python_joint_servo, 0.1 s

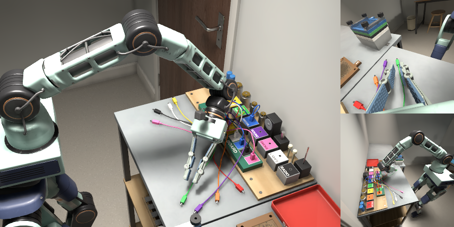R joints 5 61 5 79 -41 86 -27, 456 -186 56, -56 -59 -58, -73 68 1, 17. Torso joints 398. Base. Camera 159 -909 1009, 22 71 -67, 95 -30 0
arm.servo_j([0.084, 1.069, 0.079, 1.381, -0.719, 1.494, -0.479])
arm.gripper.move(0.017)
torso.move(0.398)
base.move(0.000, 0.000, 0.000)

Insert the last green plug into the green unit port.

arm.servo_j([0.080, 1.085, 0.075, 1.378, -0.723, 1.486, -0.471])
